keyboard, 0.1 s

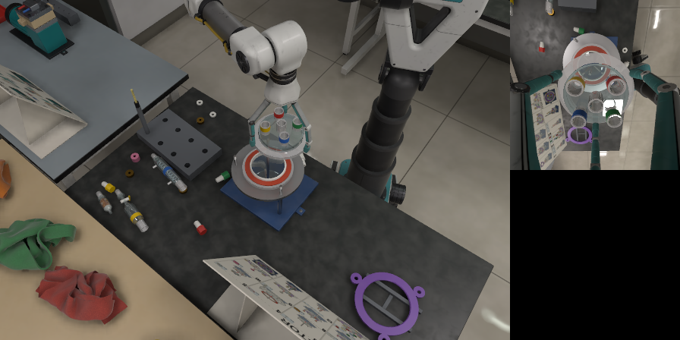R 48 830 683, 0 100 0, 93 0 36, 146, tips 0 -78 199, 70 41 199, -69 41 200. Base. Camera 1130, -2 82 57, 100 2 0

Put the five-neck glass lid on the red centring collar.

> a5 f2 w1 x15
